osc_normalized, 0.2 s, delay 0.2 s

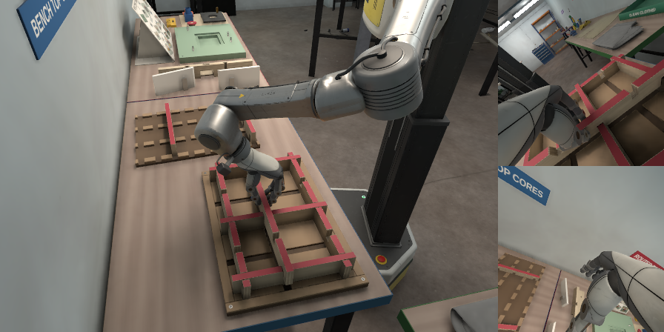R 597 -110 1356, 0 0 -100, 100 0 0, 104, tips 9 -10 133, 25 112 135, 7 113 135, -11 113 131. L 431 524 916, 2 3 -100, 97 22 2, 10, tips 16 -36 134, 24 -62 135, 6 -62 135, -11 -61 131. Base. Camera 427 1145 1526, 5 -78 -63, -100 -6 -1

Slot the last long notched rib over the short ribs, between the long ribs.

[0.000, 0.000, 0.000, 0.000, 0.000, 0.000, -1.00, 0.000, 0.000, 0.000, 0.000, 0.000, 0.000, 0.000, 0.000, 0.000, 0.000, 0.000, 0.000, 0.001, -0.005, -0.022, 0.000, 0.000, 0.000, 1.00, 0.000, 0.000, 0.000, 0.000, 0.000, 0.000, 0.000, 0.000, 0.000, 0.000, 0.000, 0.000, 0.000, 0.000, 0.000]
